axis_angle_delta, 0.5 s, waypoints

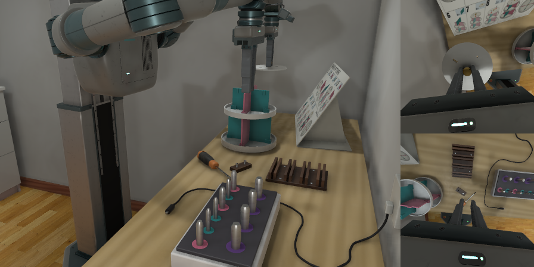R 552 -57 271, 0 0 -100, 6 -100 0, 22. L 416 586 257, 0 0 -100, 14 -99 0, 25. Base. Camera 877 -943 456, -45 83 -32, 88 47 -1

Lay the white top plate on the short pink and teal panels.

right position: -0.1 0.0 0.0; rotation: -0.13 -0.99 0.02 0.2
left position: -0.1 0.0 2.9; rotation: 0.83 -0.55 -0.07 0.2; gripper: 0.0
base: 0.1 0.0 0.0
